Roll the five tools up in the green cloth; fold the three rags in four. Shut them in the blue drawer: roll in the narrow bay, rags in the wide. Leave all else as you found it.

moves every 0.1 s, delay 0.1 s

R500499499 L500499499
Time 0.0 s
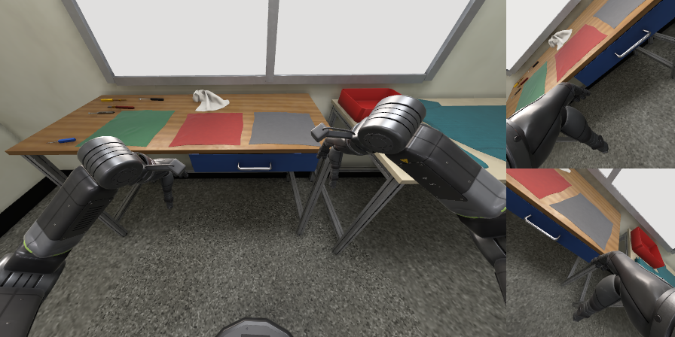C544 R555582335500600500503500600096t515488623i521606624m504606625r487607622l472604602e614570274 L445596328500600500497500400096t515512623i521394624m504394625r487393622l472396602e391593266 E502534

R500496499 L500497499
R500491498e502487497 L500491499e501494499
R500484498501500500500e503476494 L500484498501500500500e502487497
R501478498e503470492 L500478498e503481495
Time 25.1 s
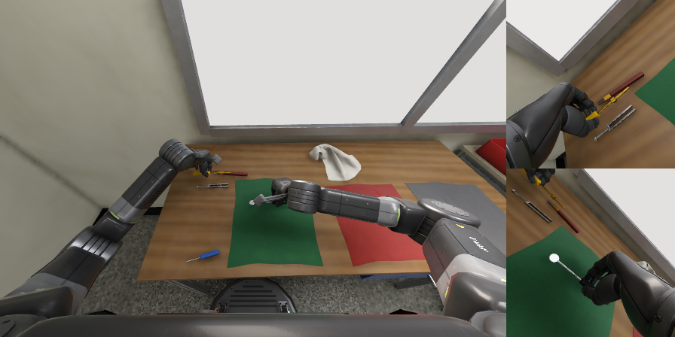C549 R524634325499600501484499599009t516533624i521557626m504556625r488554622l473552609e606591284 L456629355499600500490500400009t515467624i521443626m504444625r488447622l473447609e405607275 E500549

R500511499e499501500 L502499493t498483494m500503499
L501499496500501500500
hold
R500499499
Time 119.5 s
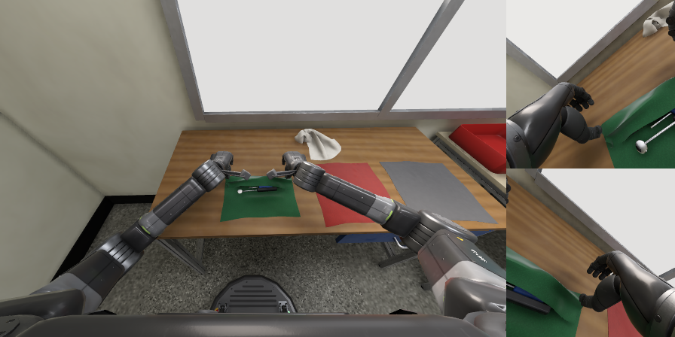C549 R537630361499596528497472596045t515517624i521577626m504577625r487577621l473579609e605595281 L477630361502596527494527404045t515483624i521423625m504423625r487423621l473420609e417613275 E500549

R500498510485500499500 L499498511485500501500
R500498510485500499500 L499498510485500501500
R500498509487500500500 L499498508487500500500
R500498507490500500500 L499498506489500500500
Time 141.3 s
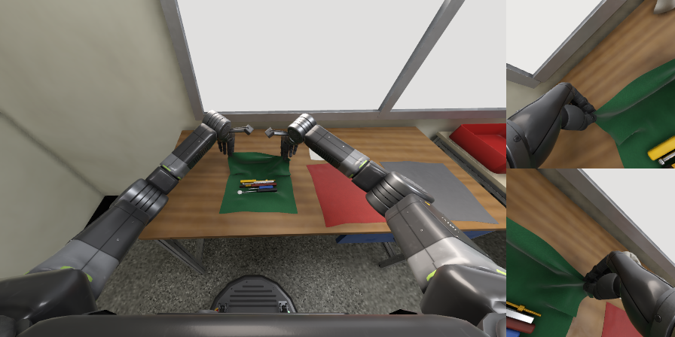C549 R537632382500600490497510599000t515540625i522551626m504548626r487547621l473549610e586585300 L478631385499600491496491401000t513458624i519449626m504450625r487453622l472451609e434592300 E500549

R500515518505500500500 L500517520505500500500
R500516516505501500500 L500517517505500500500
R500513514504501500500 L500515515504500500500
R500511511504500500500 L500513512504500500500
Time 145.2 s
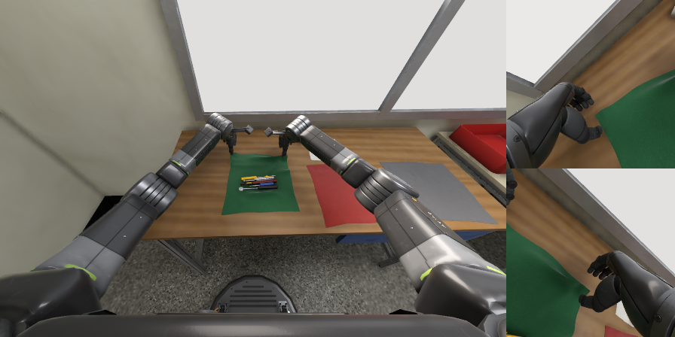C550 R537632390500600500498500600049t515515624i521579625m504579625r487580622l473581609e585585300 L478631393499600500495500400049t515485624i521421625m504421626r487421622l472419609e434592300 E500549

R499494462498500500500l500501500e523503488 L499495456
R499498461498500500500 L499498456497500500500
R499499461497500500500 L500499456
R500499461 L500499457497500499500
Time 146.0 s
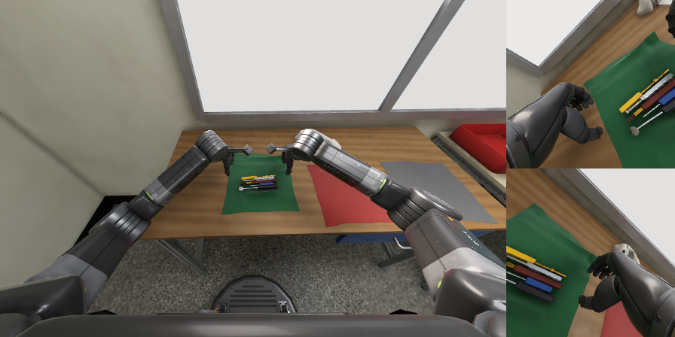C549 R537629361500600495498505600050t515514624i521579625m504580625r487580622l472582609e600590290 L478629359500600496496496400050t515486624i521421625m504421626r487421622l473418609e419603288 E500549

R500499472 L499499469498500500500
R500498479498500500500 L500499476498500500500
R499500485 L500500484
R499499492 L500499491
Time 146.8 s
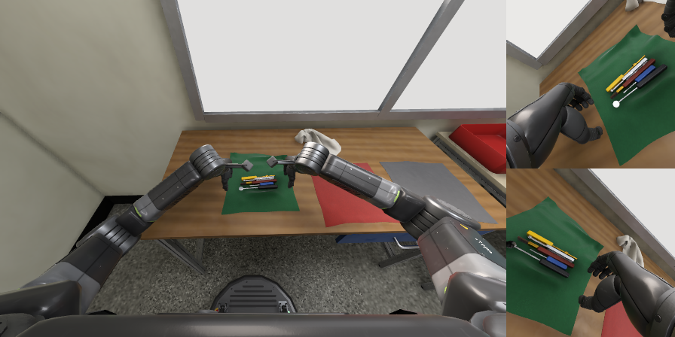C549 R537629347500600493498507600050t515514624i521579625m504580625r487580622l472582609e605590286 L478629344500600493496493400050t515486624i521421625m504421626r487421622l473418609e414606282 E500549

B483498501
B468497503
B458496504
B457495504
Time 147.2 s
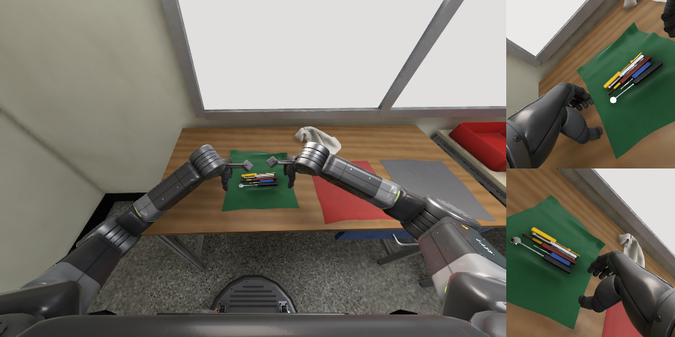C550 R537629345500600492498508600050t515514624i521579625m504580625r487580622l472582609e606590282 L478629342500600492496492400050t515485624i521421625m504421626r487421622l473418609e415606279 E500549

R500499498 B466496503
B481498502
hold
hold
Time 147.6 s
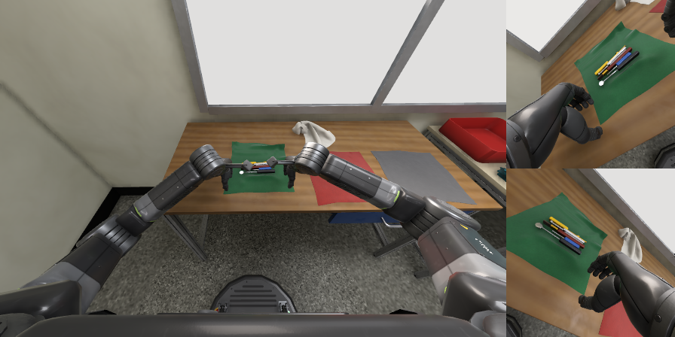C549 R537628348500600494498506600050t515514624i521579625m504579625r487580622l472582609e604590289 L478628345500600494496494400050t515486624i521421625m504421626r487421622l473418609e414607286 E500549

hold
hold
L500497494
hold
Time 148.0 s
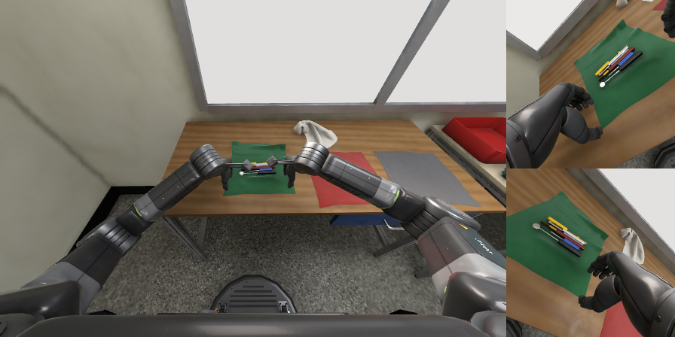C550 R537629346500600492498508600050t515514624i521579625m504580625r487580622l472582609e605590285 L478629343500600493496493400050t515486624i521421625m504421626r487421622l473418609e415606281 E500549

hold
hold
hold
hold
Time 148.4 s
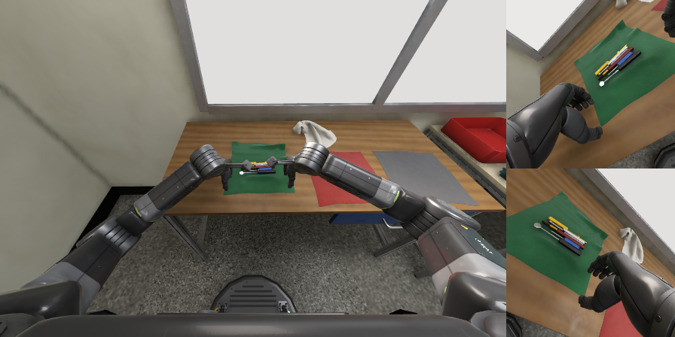C549 R537629347500600493498507600050t515514624i521579625m504580625r487580622l472582609e605590286 L478629344500600493496493400050t515486624i521421625m504421626r487421622l473418609e414606282 E500549

R500502498 L500502498
R500506498 L500506498
R501510498 L500511499
R501514499500499500500 L501514500500499500500
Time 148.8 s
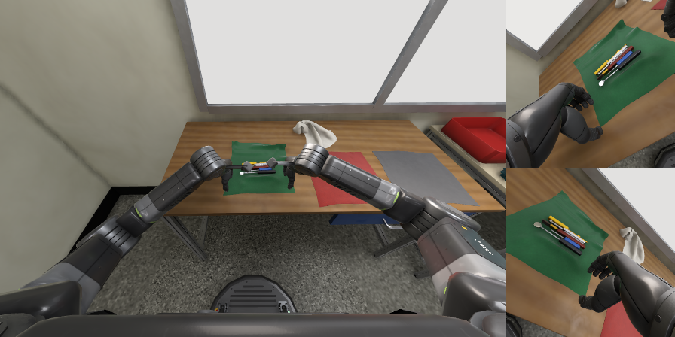C549 R537630347500600493498507600050t515514624i521579625m504580625r487580622l472582609e605591285 L478630344500600493496493400050t515486624i521421625m504421626r487421622l473418609e414607282 E500549

R502518499 L501518500
R502521498500499500500 L502521499
R502519498501499500500 L501520499
R501516498 L501516499501499500500
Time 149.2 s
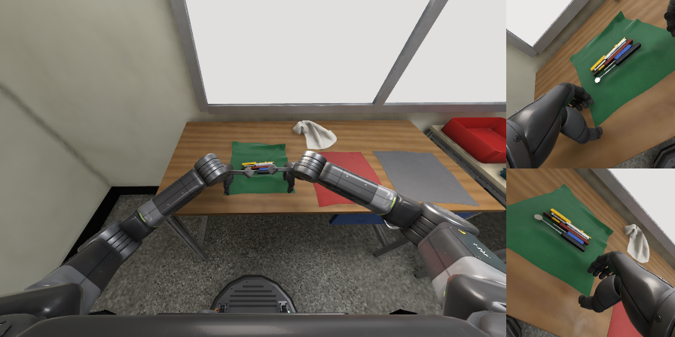C549 R537638346500600492497508600050t515514624i521579625m504580625r487580622l472582609e605593283 L478638344500600492496492400050t515486624i521421625m504421626r487421622l473418609e415609279 E500549

R501512499 L500511499
R500508499500499500500 L500508499
R500503499
R500500499 L500501499
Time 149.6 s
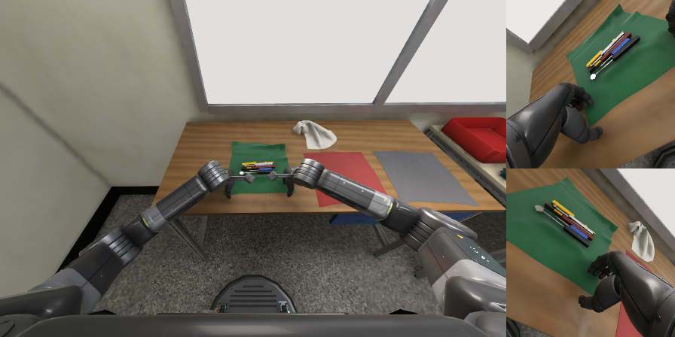C549 R538644346500600493495507600050t515514624i521579625m504580625r487580622l472582609e605596281 L479644344500600493497493400050t515486624i521421625m504421626r487421622l473418609e416611277 E500549

L500499499
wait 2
R500500499
L500500499
R500501499 L500501499
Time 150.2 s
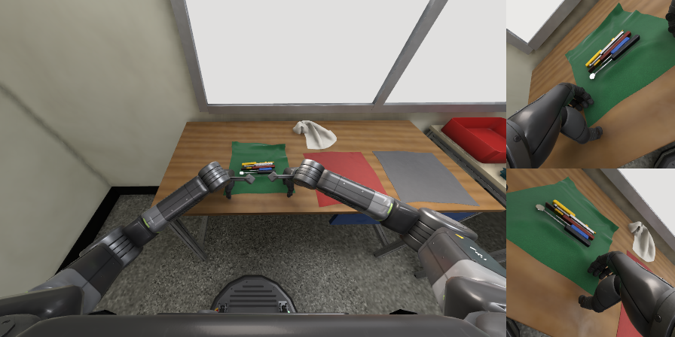C549 R538645346500600493495507600050t515514624i521579625m504580625r487580622l472582609e605596281 L479644344500600493497493400050t515486624i521421625m504421626r487421622l473418609e416611277 E500549

R499501499 L500501499
R499501498 L499501499
L499501499
R500500499
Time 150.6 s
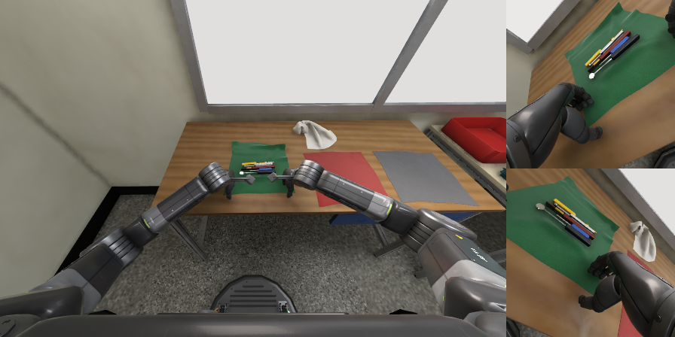C549 R538645346500600493495507600050t515514624i521579625m504580625r487580622l472582609e605596281 L479645344500600493497493400050t515486624i521421625m504421626r487421622l473418609e416612277 E500549

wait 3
R500500499m500500501 L500500499
hold
R500501497 L500501497
R500501495 L500501496
R500501493 L499501493
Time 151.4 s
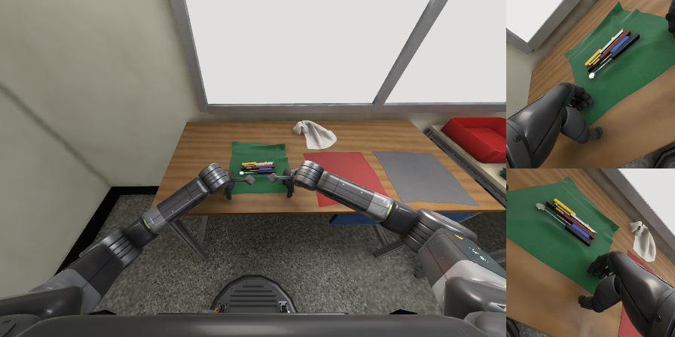C549 R538645346500600493495507600050t515514624i521579625m504579625r487580622l472582609e605596281 L479645344500600494497494400050t515486624i521421625m504421625r487421622l473418609e416612276 E500549

R500501491 L499500491
R500501488 L500500489m501500500
R500501486 L500500488
R499501486 L500500488
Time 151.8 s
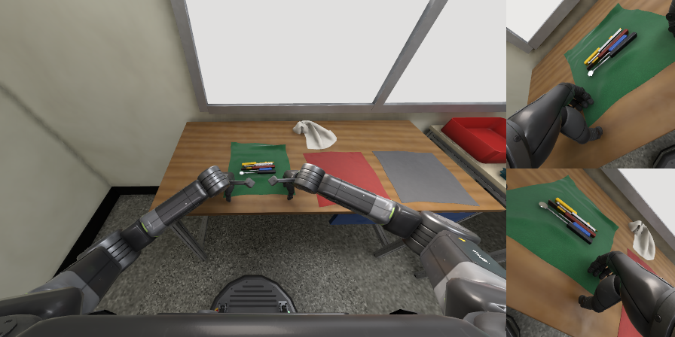C549 R538645342500600494495506600050t515514624i521579625m504580625r487580622l472582609e607597278 L479645340500600494497494400050t515486624i521421625m504420625r487421622l473418609e414613274 E500549

R499500486 L500500488
R500500486 L500500488
R500501486 L499500487m499500500
R499501486m500499500 L499500488
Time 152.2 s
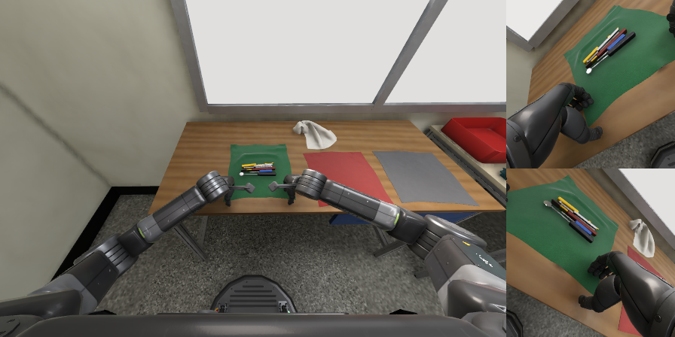C549 R538645338500600494495506600050t515514624i521579625m504580626r487580622l472582609e608597277 L479645336500600494497494400050t515486624i521420625m505420625r487421622l473418609e413613272 E500549

R499500486 L500500488
R500500486 L500500488
R500500486 L500500488i500501500m500501500
R500500487 L500500488
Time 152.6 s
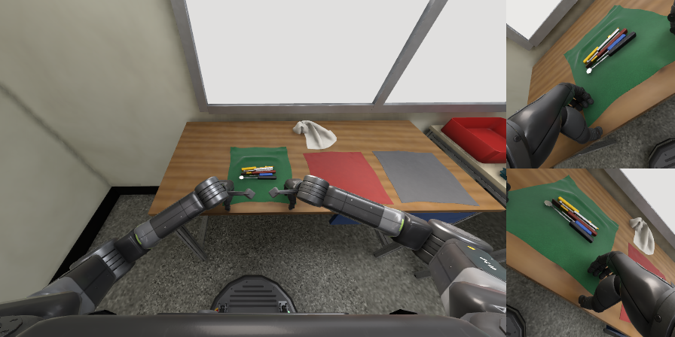C549 R538645332500600494495506600050t515514624i521579625m504580625r487580622l472582609e610598274 L479645331500600494497494400050t515486624i521420625m504420625r487421622l473418609e412614270 E500549

R499500487m500499500 L500500488
R499500488 L499500490
R500500491 L499500491
R500500493 L500500493i501501500
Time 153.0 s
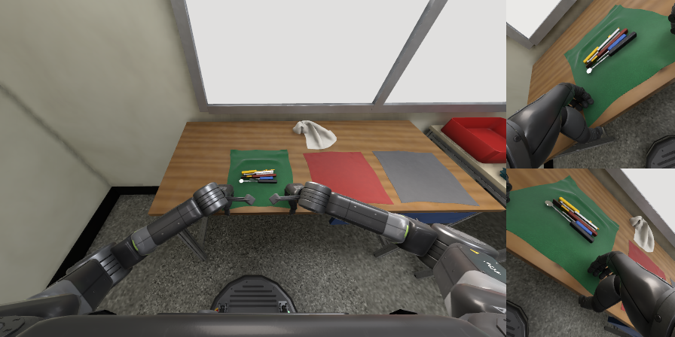C549 R538645327500600493495507600050t515514624i521579625m504580625r487580622l472582609e611598272 L479645327500600494497494400050t515486624i521420625m504421625r487421622l473418609e411615267 E500549

R499500495m500498500 L500501495
Li500502500
R500500499
R500500499
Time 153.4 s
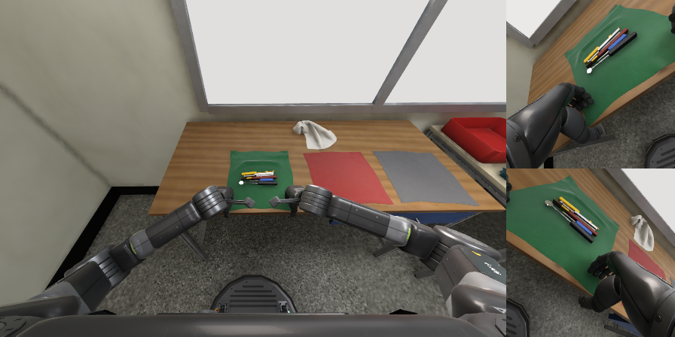C549 R538645325500600493495507600050t515514624i521579625m504579625r487580622l472582609e612598271 L479645325500600494497494400050t515486624i521421625m504421625r487421622l473418609e411616266 E500549

hold
hold
R500501499502500500500m500500499 L500501498501500500500
R500501497504500500500 L500502497503500500500
R500502496506501500500 L499503496506500500500m500500501
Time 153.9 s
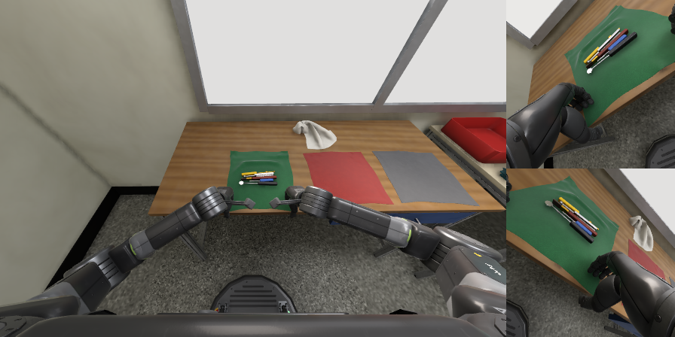C549 R538646325500600495495505600050t515514624i521579625m504579625r487580622l472582609e612598271 L479645324500600495497495400050t515486624i521421625m504421625r487421622l473418609e410616266 E500549

R500503495509501500500m500501501 L499503495508500500500
R499504493511500500500 L499504493511500500500
R499504492513500500500 L499505493513500499500i500499500
R499505493513500501500 L500506492513500499500
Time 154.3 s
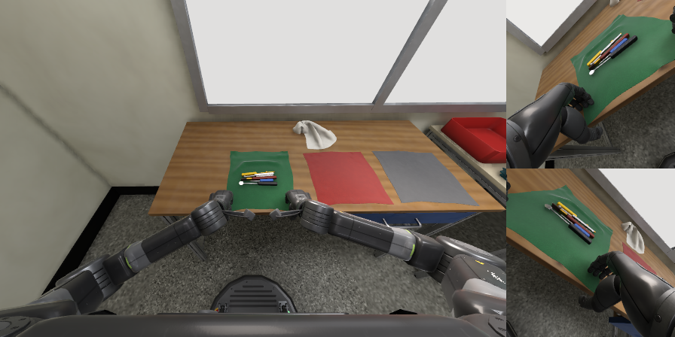C549 R538647324500600510496490599051t515514624i521580625m504580625r487580622l472582609e613600266 L479647323500600510497510401050t515486624i521422625m504419626r487421622l473418609e408617261 E500549

R500505493514500501500 L500506493513500500500m500502500
R500505493514500501500m500498500 L500506493514500500500
R499505494514500501500 L500506494514500499500m500504499
R499505495514500501500m500497500e501506486 L499506494514500499500e494501483
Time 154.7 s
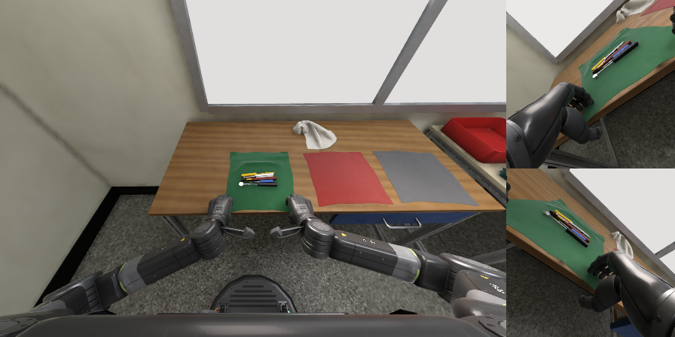C549 R538648322499595530496470595051t515514624i521579625m504581626r487580622l472582609e615603259 L479648321500595530497530405051t515486624i521421625m504418626r487421622l473418609e405618253 E500549

R500505495514500500500e500505487 L499505495513500499500m501504499
R500505495514500500500 L499505495513500500500
R499505495514500501500m500497499 L500505495514500500500m500503499
R499505495513500501500 L500505495514500499500
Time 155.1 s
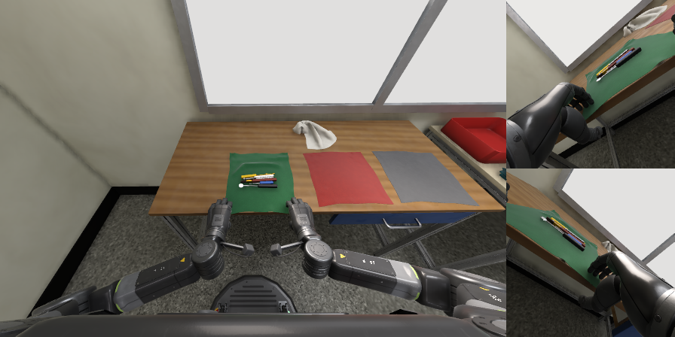C549 R538650320498587549496451587051t515514624i521579625m504580626r487580622l472582609e615606252 L479650319501587548498548413050t515486624i521421625m505421625r487421622l473418609e404619246 E500549

R499505496514500501500 L500505496514500499500
R499505496514500501500 L500505497514500500500m500502500
R500505497513500501500 L500505497514500500500
R500504498512500501500 L500504497512500499500
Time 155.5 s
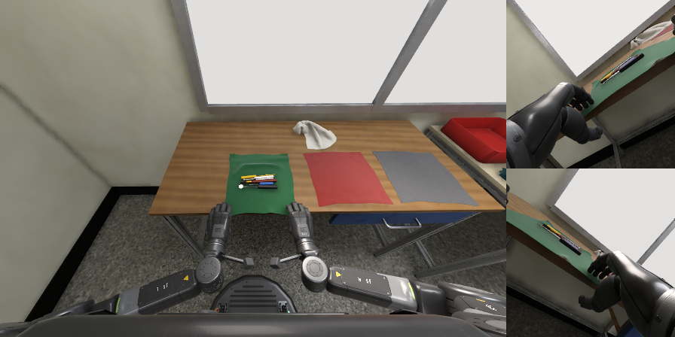C549 R538652319497575566497434575050t515514624i521579625m504579625r487580622l472582609e613609247 L479652318501575566498566425049t515486624i521421625m504422625r487421622l473418609e404620240 E500549

R499503498510500500500m500499500 L500504498509500499500m500501500
R499503498507500500500 L500503499507500500500
R500502499505500500500 L500502499505500500500
Lm500501500
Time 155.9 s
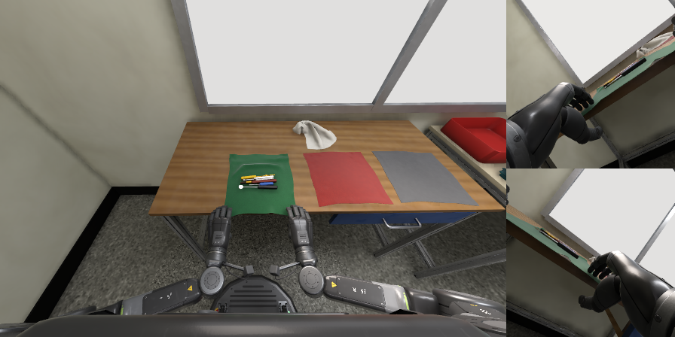C549 R538653318497565576497424565050t515514624i521580625m504579625r487580622l472582609e611612245 L479653317502566575498575434050t515486624i521421625m504421625r487421622l473418609e405621237 E500549

Rm500499500 L500500501501500500500
hold
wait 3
R500501502 L499501502m499500501
R500501503 L499501503
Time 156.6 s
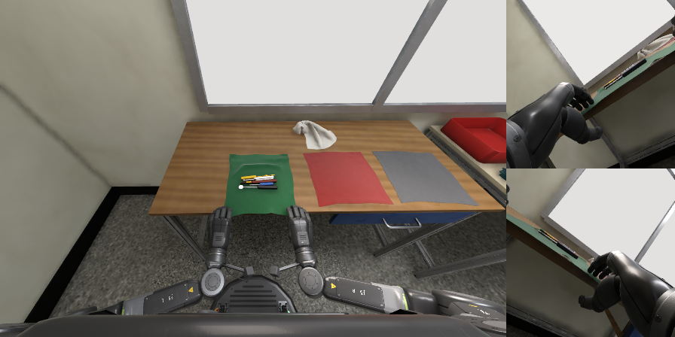C549 R538653318497565576497424564050t515514624i521580625m504579625r487580622l472582609e611612245 L479653317502565576498576436050t515486624i521421625m504421625r487421622l473418609e406621237 E500549

R500501503 L499501503
Lm500501500
hold
Lm500501499
